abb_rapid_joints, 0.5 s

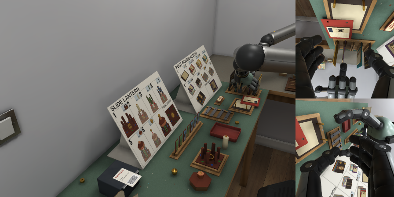R joints 83 69 -101 122 -23 27 60, 441 -82 163, 1 91 -42, 0 42 91, 18, tips 0 -19 145, 23 17 147, 0 17 147, -23 17 147. L joints 103 37 -111 120 -37 9 -6, 441 -22 129, -4 -59 -80, 100 -3 -3, 84, tips 0 51 145, 23 -50 147, 0 -50 147, -23 -51 147. Torso joints 709. Base. Camera 213 1349 785, 47 -75 -47, -86 -51 -5
T_ROB_R: MoveAbsJ [82.8,69.4,-100.7,122.1,-22.7,27.3,60.5], vmax, fine, tool0;
T_ROB_R: g_MoveTo 18.1;
T_ROB_R: Set_thumb [0.0,-18.8,144.8];
T_ROB_R: Set_index [23.0,17.4,146.6];
T_ROB_R: Set_middle [0.0,17.1,146.8];
T_ROB_R: Set_ring [-23.0,16.8,146.7];
T_ROB_L: MoveAbsJ [103.2,37.1,-111.5,119.8,-37.2,9.5,-6.3], vmax, fine, tool0;
T_ROB_L: g_MoveTo 83.5;
T_ROB_L: Set_thumb [0.0,50.7,145.4];
T_ROB_L: Set_index [23.0,-50.3,147.0];
T_ROB_L: Set_middle [0.0,-50.5,147.0];
T_ROB_L: Set_ring [-23.0,-50.6,147.0];
Set_torso [708.7];
Set_base [0.0,0.0,0.0];

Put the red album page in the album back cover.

T_ROB_R: MoveAbsJ [88.3,72.5,-99.3,120.2,-32.4,35.2,54.1], vmax, fine, tool0;
T_ROB_R: g_MoveTo 17.8;
T_ROB_R: Set_thumb [0.0,-17.8,144.8];
T_ROB_R: Set_index [23.0,17.6,146.6];
T_ROB_R: Set_middle [0.0,17.0,146.9];
T_ROB_R: Set_ring [-23.0,17.0,146.6];
T_ROB_L: MoveAbsJ [104.0,34.9,-111.8,119.2,-39.4,8.8,-4.9], vmax, fine, tool0;
T_ROB_L: g_MoveTo 100.4;
T_ROB_L: Set_thumb [0.0,61.2,145.0];
T_ROB_L: Set_index [23.0,-59.6,147.0];
T_ROB_L: Set_middle [0.0,-59.7,147.0];
T_ROB_L: Set_ring [-23.0,-59.7,147.0];
